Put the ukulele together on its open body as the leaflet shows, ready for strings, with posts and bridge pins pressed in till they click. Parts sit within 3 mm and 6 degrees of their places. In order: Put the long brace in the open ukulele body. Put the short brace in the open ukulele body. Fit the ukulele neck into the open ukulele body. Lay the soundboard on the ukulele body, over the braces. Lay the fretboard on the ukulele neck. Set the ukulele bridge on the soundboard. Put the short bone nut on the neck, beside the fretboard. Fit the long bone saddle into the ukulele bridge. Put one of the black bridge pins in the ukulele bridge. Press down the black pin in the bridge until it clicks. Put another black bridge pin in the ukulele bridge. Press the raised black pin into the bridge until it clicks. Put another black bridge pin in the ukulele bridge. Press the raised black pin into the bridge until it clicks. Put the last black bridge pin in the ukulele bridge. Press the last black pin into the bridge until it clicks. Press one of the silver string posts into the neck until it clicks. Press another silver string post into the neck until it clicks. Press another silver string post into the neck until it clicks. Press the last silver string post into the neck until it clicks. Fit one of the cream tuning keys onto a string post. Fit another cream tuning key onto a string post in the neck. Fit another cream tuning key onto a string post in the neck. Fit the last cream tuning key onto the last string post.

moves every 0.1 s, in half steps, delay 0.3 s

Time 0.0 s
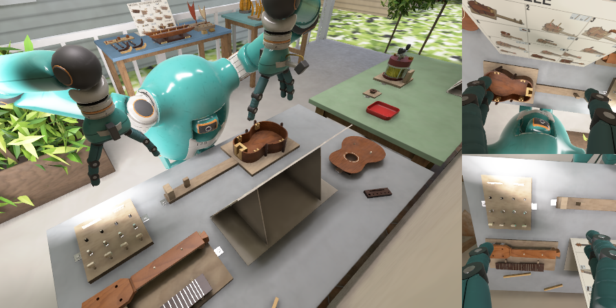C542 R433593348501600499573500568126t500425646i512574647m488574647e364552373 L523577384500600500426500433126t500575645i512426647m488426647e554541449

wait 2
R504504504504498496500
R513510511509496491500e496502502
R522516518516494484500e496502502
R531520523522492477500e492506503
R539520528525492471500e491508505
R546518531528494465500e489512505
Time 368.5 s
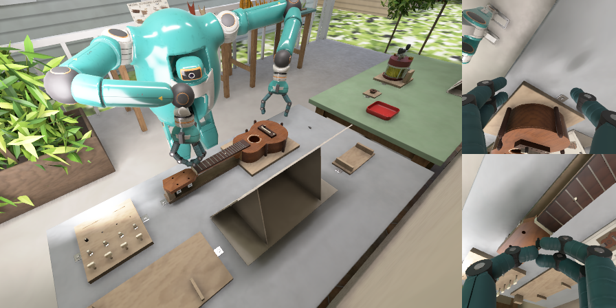C542 R463633386497597475599499484000t500491630i512509631m488503629e389563391 L547645480491596472595500468090t500554645i512447647m488447647e570555560

R595494574502506500500e610506530
R597492573502508498500
R597494571500508498500
R597496573500508500500
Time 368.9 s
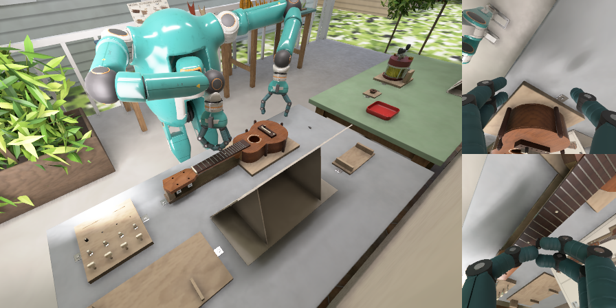C542 R484631403496597475598499478000t500491630i512509631m488503629e413565393 L547645480491596472595500468090t500554645i512447647m488447647e570555560

R597498573500508500500
R597500573500508498500
R595504572500508498500
R590510568500508498500e583504589
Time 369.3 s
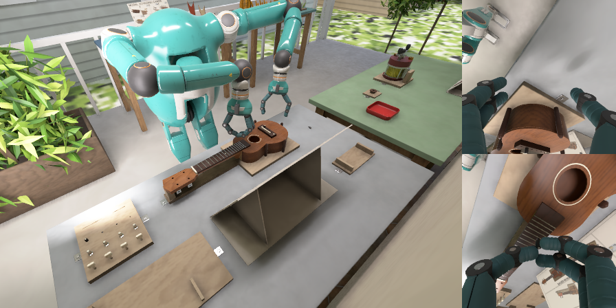C542 R506630419494597476596499472000t500491630i512509631m488503629e437567404 L547645480491596473595500468090t500554645i512447647m488447647e570555560

R577518558500506498500e568506585
R559524543500506498500e549512575
R539524526
R522522514
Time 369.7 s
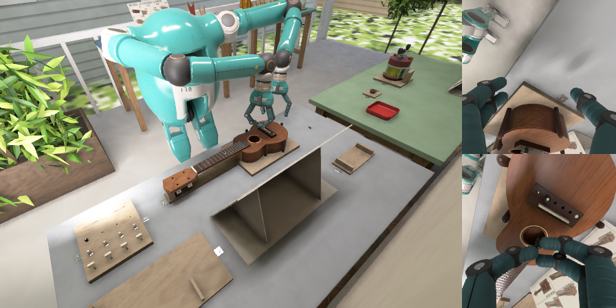C542 R526631434493597477594499466000t500491630i512509631m488503629e457568422 L547646480491596473595500468090t500554645i512447647m488447647e570555560

R509514505
R502504502
hold
hold
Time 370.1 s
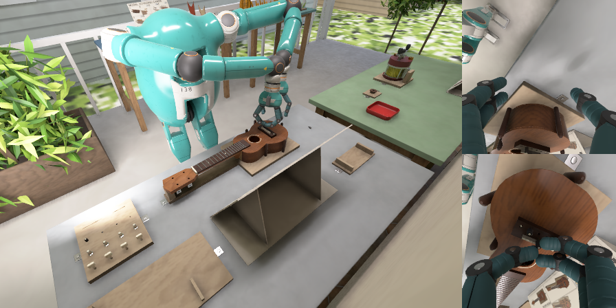C542 R533636440492597477593499464000t500491630i512509631m488503629e465571435 L547645480491596472595500468090t500554645i512447647m488447647e570555560

R500502500492500499500
R500502502486500500500
R500502504484498502500
R500500502486498502500
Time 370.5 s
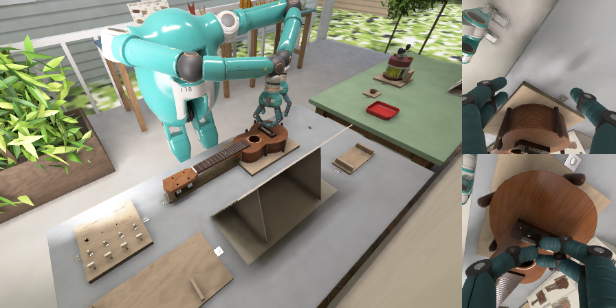C542 R533636440493597476593498464000t500491630i512509631m488503629e465571436 L547645480491596472595500468090t500554645i512447647m488447647e570555560

hold
R500502498498500500500
R500504498
R500504500
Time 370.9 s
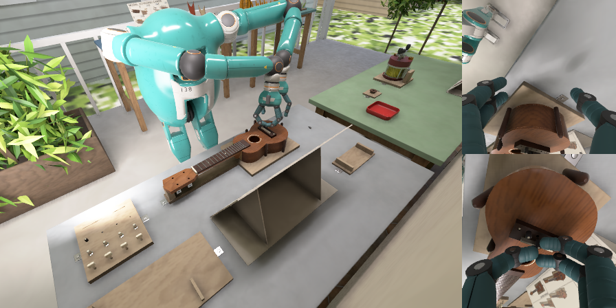C542 R533636440493594466594495465000t500491630i512509631m488503629e467571438 L547645480491596472595500468090t500554645i512447647m488447647e570555560

hold
R500502500
hold
hold
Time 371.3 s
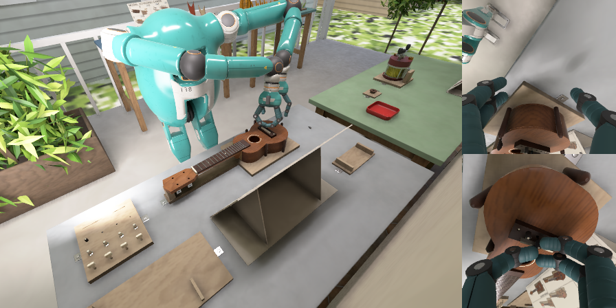C542 R533637440493594466594495465000t500491630i512509631m488503629e467571439 L547645480491596472595500468090t500554645i512447647m488447647e570555560

hold
R500498502
R498496502
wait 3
R500502500
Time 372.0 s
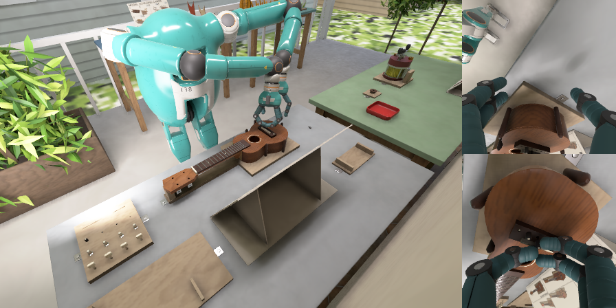C542 R533637440493594466594495465000t500491630i512509631m488503629e467571439 L547645480491596472595500468090t500554645i512447647m488447647e570555560

R500504500
hold
hold
hold
R502496500
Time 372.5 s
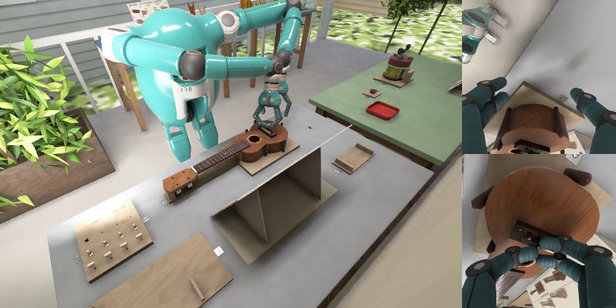C542 R533637440493594466593495465000t500491630i512509631m488503629e467571439 L547645480491596472595500468090t500554645i512447647m488447647e570555560

hold
hold
hold
hold
R500502500
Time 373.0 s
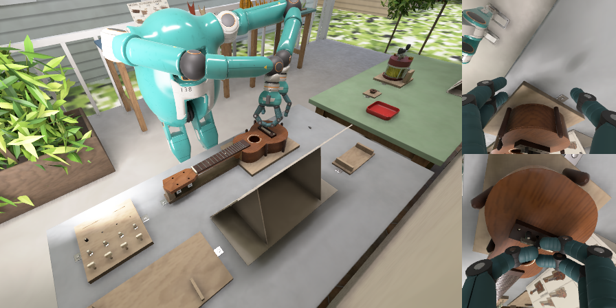C542 R533637440493594466594495465000t500491630i512509631m488503629e467571439 L547645480491596472595500468090t500554645i512447647m488447647e570555560

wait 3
R500500498
R500498498
hold
hold
R498502500i500492496
R500504500
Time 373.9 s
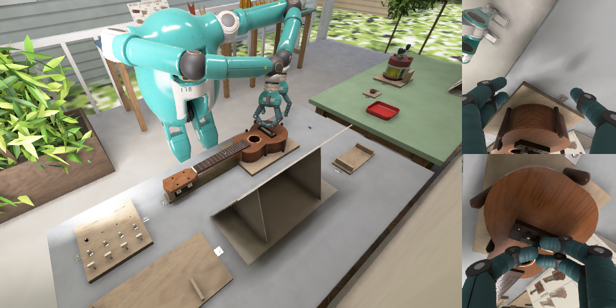C542 R533637440493594466594495465000t500491630i512509631m488503629e467571439 L547645480491596472595500468090t500554645i512447647m488447647e570555560

hold
hold
hold
R498500500
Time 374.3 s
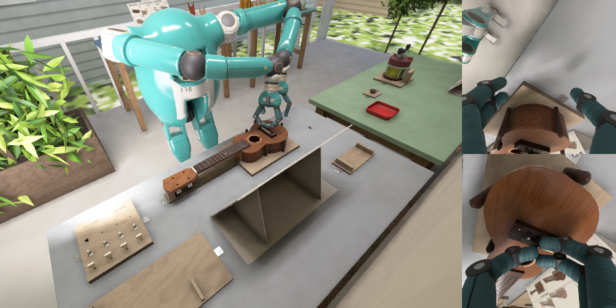C542 R533637440493594466594495465000t500490630i512509631m488503629e467571439 L547645480491596472595500468090t500554645i512447647m488447647e570555560

hold
R500500500
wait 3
R500500502
hold
R500502500
hold
hold
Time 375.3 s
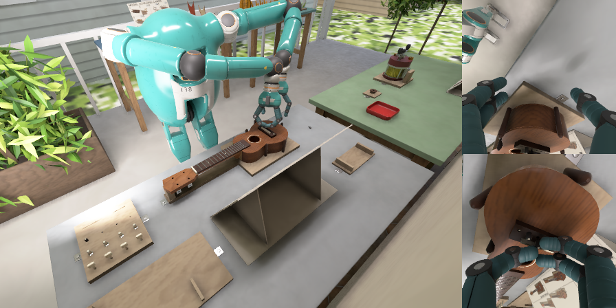C542 R533637440493594466594495465000t500490630i512509631m488503629e467572439 L547645480491596472595500468090t500554645i512447647m488447647e570555560

Rt500504499m500499500
Rt500502500i500496498m500500501
Rt500501500i500497498m500501501
hold
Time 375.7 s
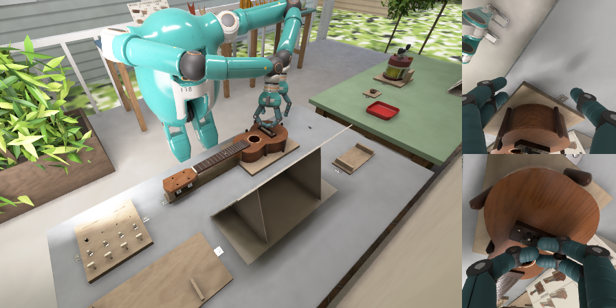C542 R533638440493594466594495465000t500491629i512507630m488503629e467572439 L547645480491596472595500468090t500554645i512447647m488447647e570555560

Rm500501500
hold
Rm500501500
Ri500497499
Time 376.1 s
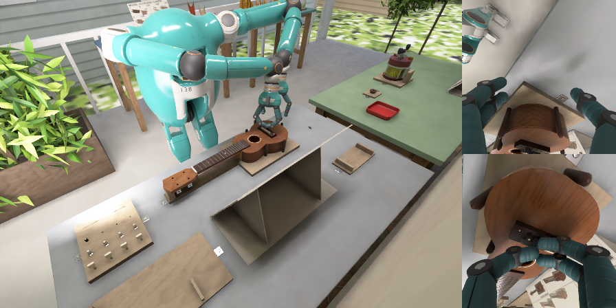C542 R533638440493594466594495465000t500491630i512507630m488503629e467572439 L547645480491596472595500468090t500554645i512447647m488447647e570555560

R500500502
hold
R500502504
hold
hold
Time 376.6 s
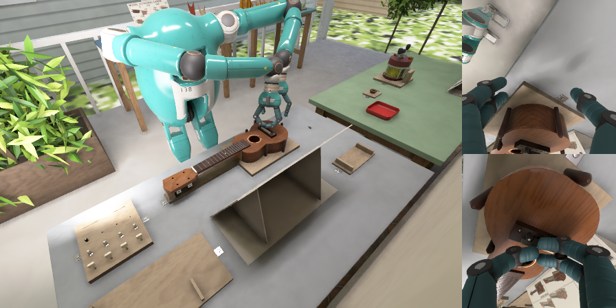C542 R533637440493594466593495465000t500491630i512507631m488504630e467572439 L547645480491596472595500468090t500554645i512447647m488447647e570555560

hold
hold
hold
R498502502i500496498
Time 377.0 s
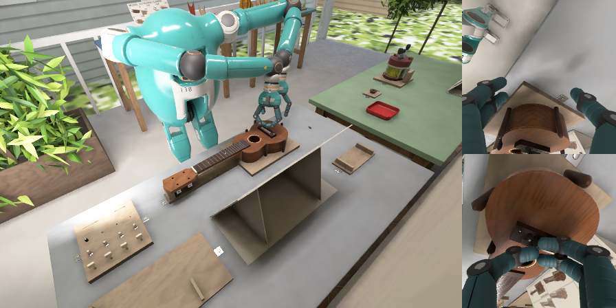C542 R533637441493594466593495465000t500491629i512507631m488504630e467572439 L547645480491596472595500468090t500554645i512447647m488447647e570555560

hold
hold
R498502502
hold
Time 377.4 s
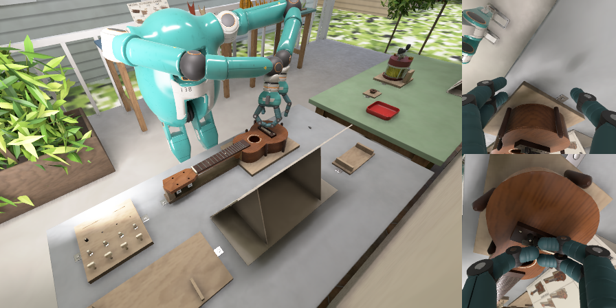C542 R533637441493594466593494465000t500491629i512507631m488504630e467572439 L547645480491596472595500468090t500554645i512447647m488447647e570555560

R500502502
hold
hold
R500502502496500498500
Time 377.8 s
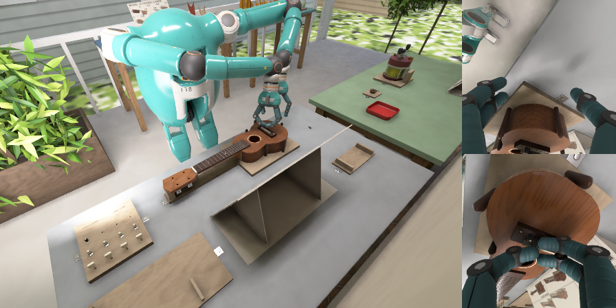C542 R533637441493594466593494465000t500491629i512507631m488504630e467572439 L547645480491596472595500468090t500554645i512447647m488447647e570555560

R500502502492500497500
R498502504490500497500
R498502504490500497500
R500502504489500495500
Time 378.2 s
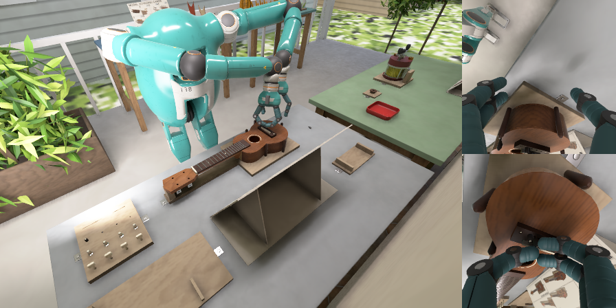C542 R533637441493593464593493465000t500491629i512507631m488504630e467572439 L547645480491596472595500468090t500554645i512447647m488447647e570555560

R500502504489500495500
R500502504490500497500
R500502504490500497500
R500502504489500495500
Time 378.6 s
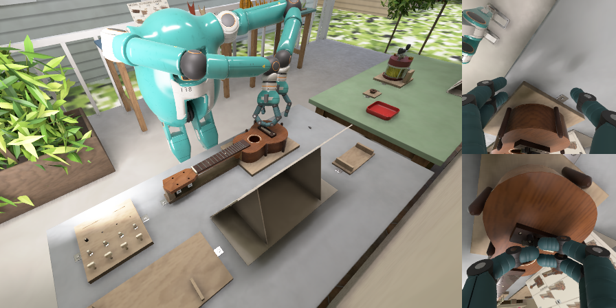C542 R533637441496590457593487466000t500492629i512507631m488504630e467571439 L547645480491596472595500468090t500554645i512447647m488447647e570555560

R500502504492500497500
R500502502496498498500
hold
hold
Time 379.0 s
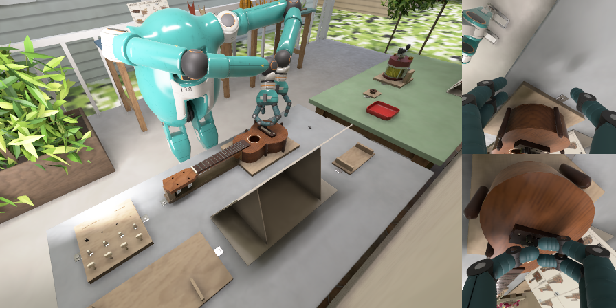C542 R533637442499586450593482467000t500492629i512507631m488504630e468571440 L547645480491596472595500468090t500554645i512447647m488447647e570555560

hold
Ri500497498
hold
R500504500
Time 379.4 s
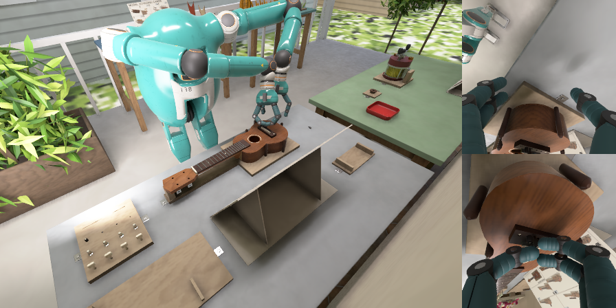C542 R533637442499586449593481468000t500492629i512507631m488504630e468571441 L547645480491596472595500468090t500554645i512447647m488447647e570555560

hold
R500504502i500497499
hold
hold
hold
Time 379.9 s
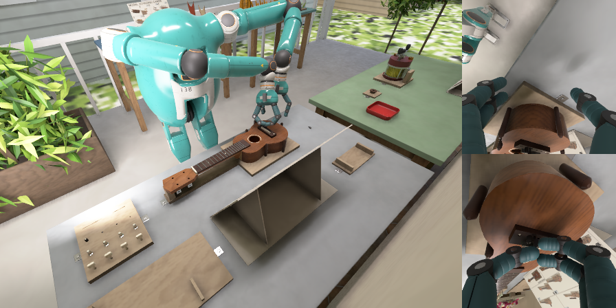C542 R533637442499586449593481468000t500492629i512507630m488504630e468571441 L547645480491596472595500468090t500554645i512447647m488447647e570555560

hold
R500504500
hold
R498506500
Rt500500501
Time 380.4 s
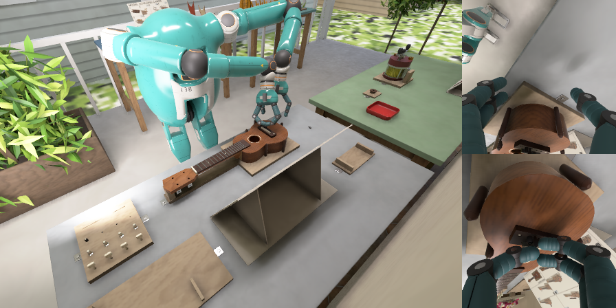C542 R533637442499586449593481468000t500492629i512507630m488504630e468571441 L547645480491596472595500468090t500554645i512447647m488447647e570555560

hold
R500506500
hold
hold
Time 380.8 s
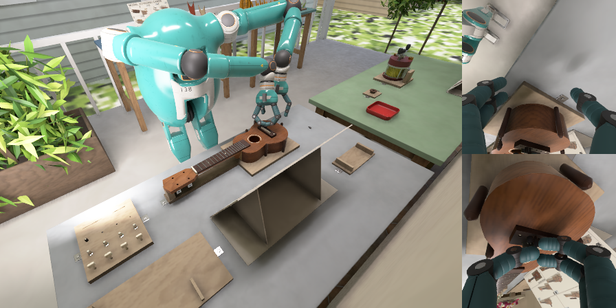C542 R533637442499586449593481468000t500492629i512508630m488504630e468571440 L547645480491596472595500468090t500554645i512447647m488447647e570555560

hold
hold
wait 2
R500508500
hold
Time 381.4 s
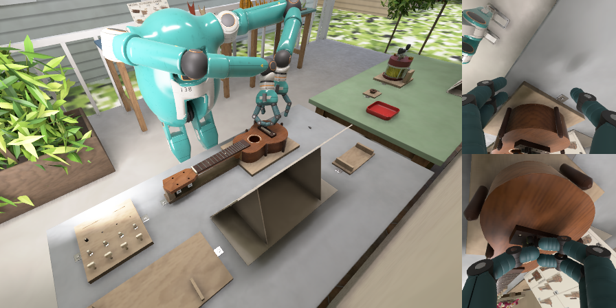C542 R533637442499586449593481467000t500492629i512508630m488504630e468571440 L547645480491596472595500468090t500554645i512447647m488447647e570555560

R498508500
hold
hold
Rt500501500
Rt500502499i500494498m500499499
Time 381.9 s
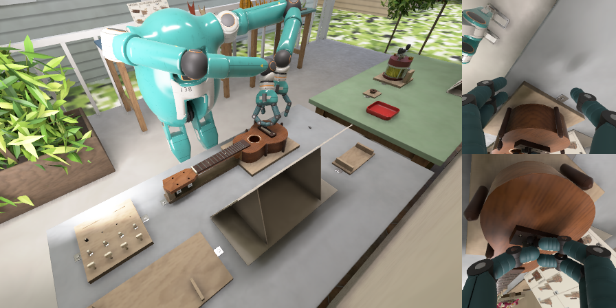C542 R533637442499586449593481468000t500492629i512508630m488504630e468571440 L547645480491596472595500468090t500554645i512447647m488447647e570555560

R500506500t500503498i500493497m500498499
R500504500
R500502500t500503499
hold
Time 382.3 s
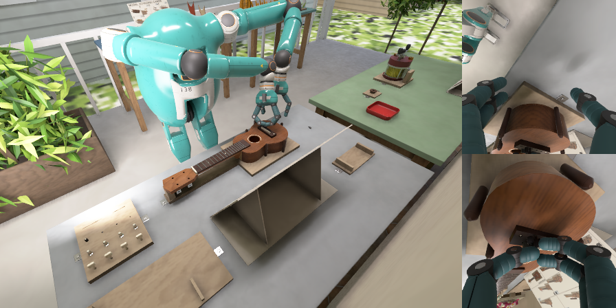C542 R533638442499586449593481467000t500492629i512508630m488504629e468571440 L547645480491596472595500468090t500554645i512447647m488447647e570555560

R500500500
hold
R500500500
hold
hold
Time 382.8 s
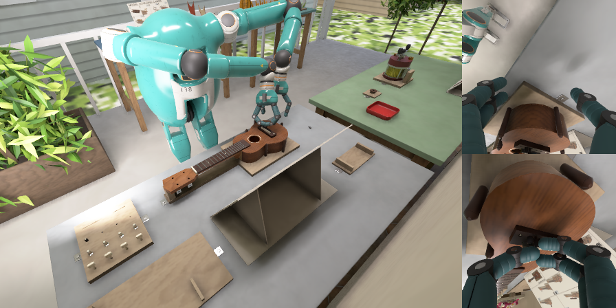C542 R533637442499586449593481467000t500492629i512508630m488503629e468571440 L547645480491596472595500468090t500554645i512447647m488447647e570555560

R500500498
R500500496i500495497
R501502494t500502499
R501502494
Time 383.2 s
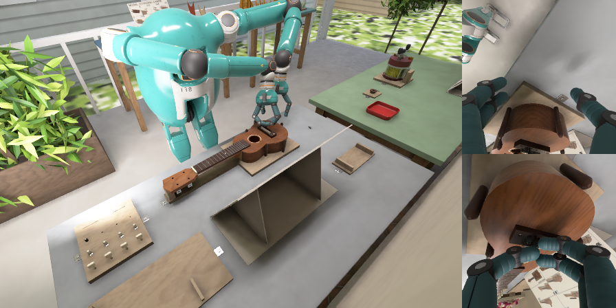C542 R533637442499586449593481468000t500492629i512507631m488503629e468571440 L547645480491596472595500468090t500554645i512447647m488447647e570555560

R500500496i500496498m500501500
R500500496t500502499i500497500m500500501
Rt500501500i500498500m500501501
hold
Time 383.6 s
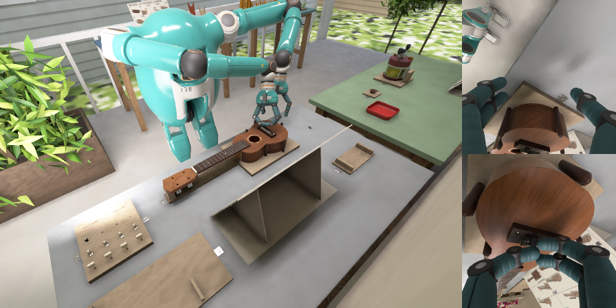C542 R533637440499586449593481468000t500492629i512506630m488503629e468571440 L547645480491596472595500468090t500554645i512447647m488447647e570555560

Rt500501500
Ri500498499m500499499
hold
R500502500t500502499i500497499
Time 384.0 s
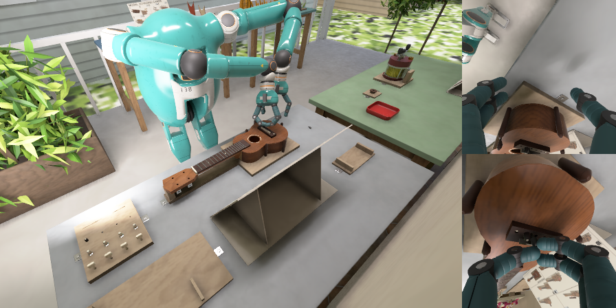C542 R533637440499586449593481467000t500493629i512506630m488504630e467571440 L547645480491596472595500468090t500554645i512447647m488447647e570555560

Rt500501499m500499500
Ri500498499
R500502502i500499500
R500502504e505494506
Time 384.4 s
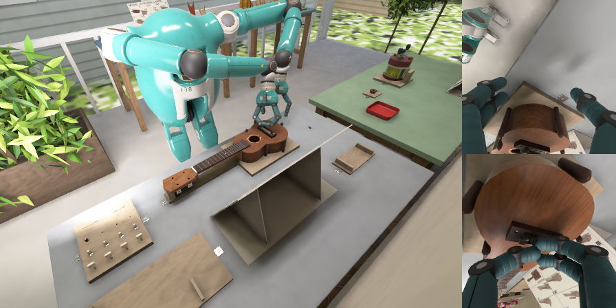C542 R533637440499586449593481468000t500494628i512505630m488504629e467571440 L547645480491596472595500468090t500554645i512447647m488447647e570555560

hold
R498502504t500500501m500500501
hold
R498502502t500499501
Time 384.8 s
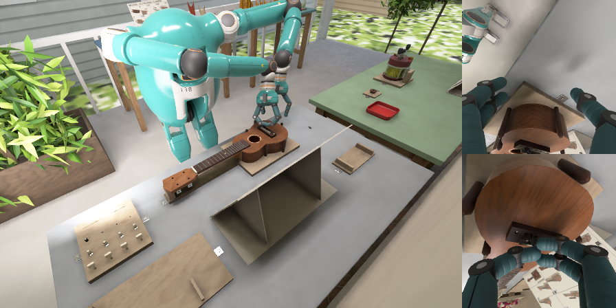C542 R534637440499586449593481468000t500494628i512505630m488504630e468570440 L547645480491596472595500468090t500554645i512447647m488447647e570555560

R500502504
hold
R498502504
hold
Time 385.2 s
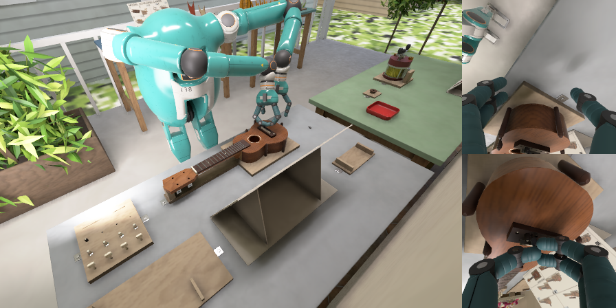C542 R533637441499586449593481468000t500494628i512505630m488504630e468570440 L547645480491596472595500468090t500554645i512447647m488447647e570555560

R498502502
hold
hold
hold
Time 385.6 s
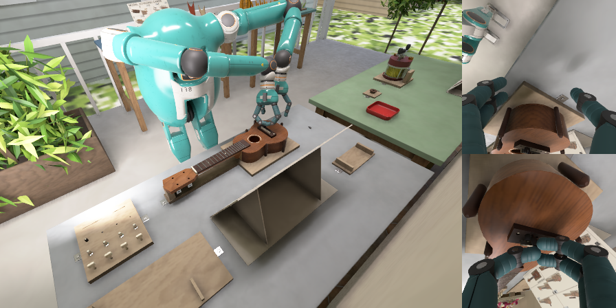C542 R534637441499586449593481468000t500494628i512506630m488504631e468570440 L547645480491596472595500468090t500554645i512447647m488447647e570555560

R498502504
hold
R498502504
hold
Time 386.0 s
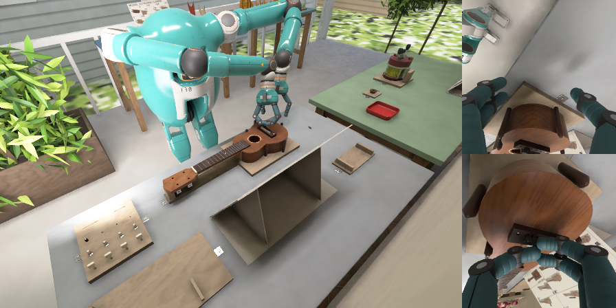C542 R533637441499586449593481468000t500494628i512506630m488504631e468570440 L547645480491596472595500468090t500554645i512447647m488447647e570555560

hold
hold
R500502498t500502499i500497499m500499499
Rm500498499
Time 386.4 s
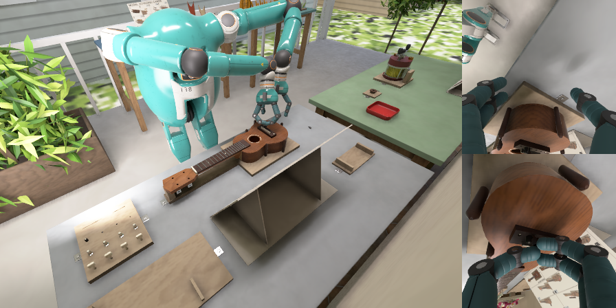C542 R533637442499586449593481468000t500493629i512506630m488504631e468570441 L547645480491596472595500468090t500554645i512447647m488447647e570555560

hold
R498500498
R498498498t500500499i500499500m500501500
R500496498498502500500t500497500i500502500m500504500
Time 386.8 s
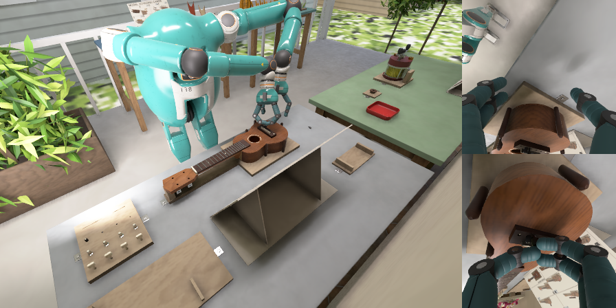C542 R534637442499586449593481468000t500494628i512505630m488503630e468570441 L547645480491596472595500468090t500554645i512447647m488447647e570555560

Rt500491502i500509501m500511501
Rt500491501i500510500
Rt500494501i500507500
Rm500503500
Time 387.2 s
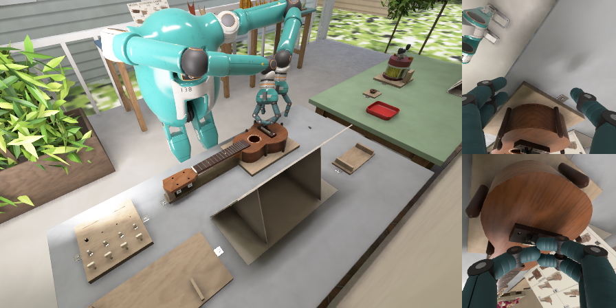C542 R533636442499586448592481467000t500492628i512506630m488505630e468570441 L547645480491596472595500468090t500554645i512447647m488447647e570555560

hold
hold
hold
R500488500502496502500
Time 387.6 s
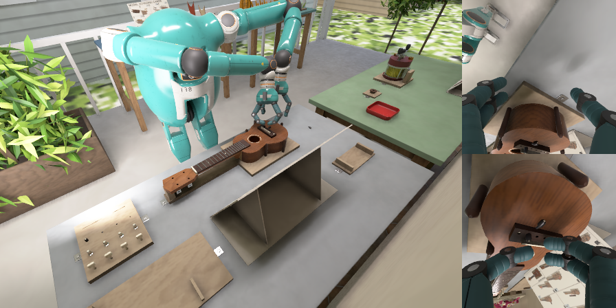C542 R533636442499585448592481467012t500485630i512514630m488514631e468570441 L547645480491596472595500468090t500554645i512447647m488447647e570555560

R500478500502492504500
R502482500505482509500
R504492502508468517500
R504498502513456523500
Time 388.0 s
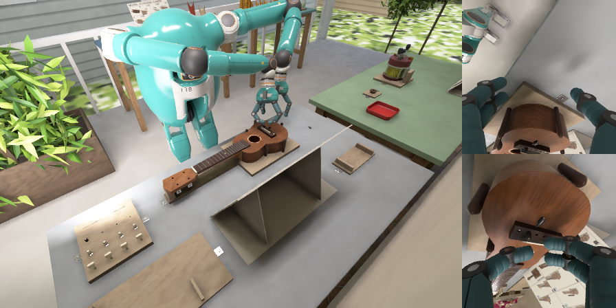C542 R533634442499586449593482469013t500484630i512514630m488514631e468569441 L547645480491596472595500468090t500554645i512447647m488447647e570555560

R504500502515448524500
R506502503515444524500
R507502505515442524500
R506502503515442522500
